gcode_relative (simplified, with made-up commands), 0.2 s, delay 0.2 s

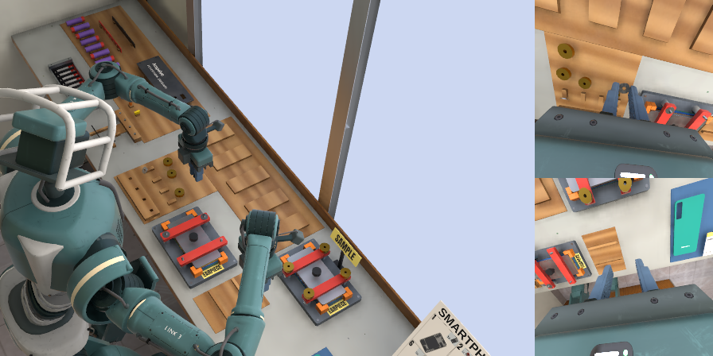R 353 -311 172, 0 -1 -100, -1 -100 1, 40. L 429 117 66, 0 0 -100, 0 -100 0, 18. Base. Camera -154 -991 1545, 39 51 -77, 84 -55 5

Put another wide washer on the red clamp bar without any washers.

T2 G91 G1 X-11.8 Y-53.1 Z0.3 A0.0 B0.0 C0.0 S14.1
